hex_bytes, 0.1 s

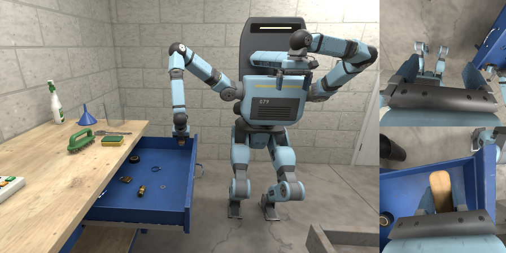R -44 517 1143, 4 88 47, 100 0 -7, 35. L 411 153 853, 0 100 0, -100 0 7, 94. Camera 616, 0 35 93, 100 0 0

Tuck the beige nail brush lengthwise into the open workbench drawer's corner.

7C781B8A6800800800BBA800800800800800800000
